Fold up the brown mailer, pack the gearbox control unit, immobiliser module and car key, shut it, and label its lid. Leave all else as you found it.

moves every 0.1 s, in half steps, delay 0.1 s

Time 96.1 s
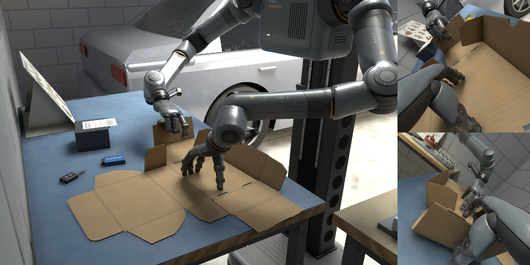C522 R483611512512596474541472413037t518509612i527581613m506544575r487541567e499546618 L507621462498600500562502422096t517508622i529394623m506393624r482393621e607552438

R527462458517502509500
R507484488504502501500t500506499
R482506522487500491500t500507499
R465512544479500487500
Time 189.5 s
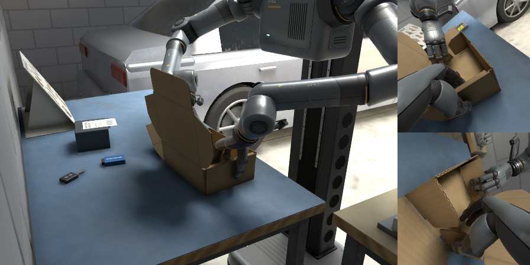C522 R487611497455586475555505417045t517516623i526578625m506577625r483591621e490537609 L525614457501600500560500420023t517466623i526430625m506423624r485422621e622541431

R510414512501502498500r500496500e487452521 L502498499502502501500t504472487i499518494r500505499
R519426515501506489500r500495500e494462523 L501498498502502501500t503480491i499518494m500506499r500505499
R531442518502510479500r500495500 Lt503481491i498520493
R537452520502514472500r500495500 L499500498501502502500i498521493m500504500r500503500
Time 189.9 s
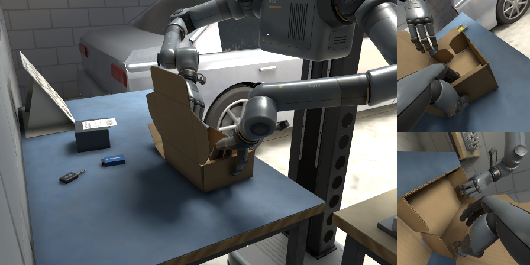C522 R490594500460589477553502415045t517516623i526578625m506577625r484586621e488528613 L525614457500600502559502419007t517456620i525434624m506430622r485428620e622541431

R540458521502516472500r500496500 L500500500502502501500t504479490i498521493m500505499r500503500
R530468516500512479500r500496500 Lr500503500
R515488508r500496500
R502498501 Lt504478489i498521492m500505498r500504499
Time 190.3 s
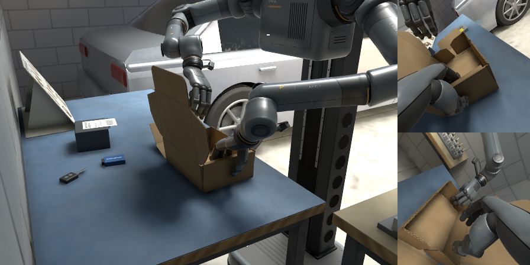C522 R498586504473594480544494411045t517516623i526578625m506577625r484580621e489524618 L525614457499600503558503419007t517456620i525435624m506431623r485429620e622541431

Rr500498500 L500500500
hold
hold
hold
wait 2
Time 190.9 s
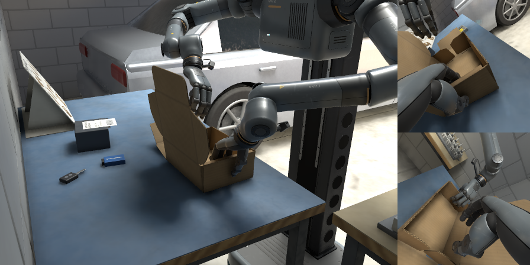C522 R498586504473594480544494411045t517516623i526578625m506577625r485578621e489524619 L525614457500600503558503419006t517456620i525435624m506432623r485430620e622541431

L502498501
L503496503t504479490i498521492m500506498
hold
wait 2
R502500499e494488495
